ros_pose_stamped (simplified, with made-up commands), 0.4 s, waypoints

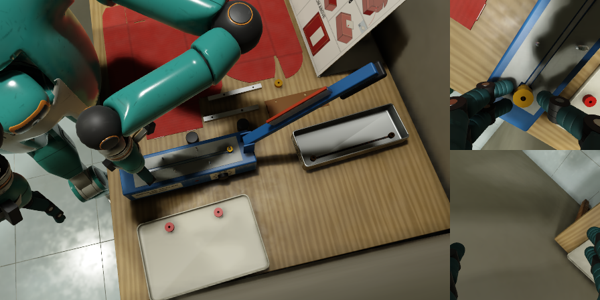R 391 -91 285, 20 -43 -88, -27 84 -48, 126, tips 0 -75 146, 12 74 147, -12 74 147. L 329 120 96, 0 0 -100, 98 17 0, 25, tips 0 21 145, 12 -20 146, -12 -21 147. Base. Camera 643 172 829, -30 17 -94, 58 81 -5
right_pose: {position: {x: 0.3914, y: -0.0906, z: 0.2848}, orientation: {x: -0.160, y: 0.956, z: -0.238, w: 0.067}}
right_gripper: {position: 0.1261}
right_thumb: {thumb_x: 0.0000, thumb_y: -0.0749, thumb_z: 0.1456}
right_index: {index_x: 0.0115, index_y: 0.0736, index_z: 0.1467}
right_middle: {middle_x: -0.0115, middle_y: 0.0736, middle_z: 0.1467}
left_pose: {position: {x: 0.3287, y: 0.1201, z: 0.0961}, orientation: {x: 0.642, y: 0.766, z: 0.001, w: 0.001}}
left_gripper: {position: 0.0248}
left_thumb: {thumb_x: 0.0000, thumb_y: 0.0213, thumb_z: 0.1454}
left_index: {index_x: 0.0115, index_y: -0.0202, index_z: 0.1463}
left_middle: {middle_x: -0.0115, middle_y: -0.0209, middle_z: 0.1469}
base: {forward: 0.0000, left: 0.0000, turn_left: 0.000}

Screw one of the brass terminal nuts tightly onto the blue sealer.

right_pose: {position: {x: 0.3914, y: -0.0907, z: 0.2848}, orientation: {x: -0.160, y: 0.956, z: -0.238, w: 0.067}}
left_pose: {position: {x: 0.3279, y: 0.1223, z: 0.0961}, orientation: {x: 0.257, y: 0.966, z: 0.001, w: 0.001}}
left_gripper: {position: 0.0202}
left_thumb: {thumb_x: 0.0000, thumb_y: 0.0173, thumb_z: 0.1444}
left_index: {index_x: 0.0115, index_y: -0.0182, index_z: 0.1463}
left_middle: {middle_x: -0.0115, middle_y: -0.0179, middle_z: 0.1459}
base: {forward: -0.0001, left: 0.0000, turn_left: 0.000}
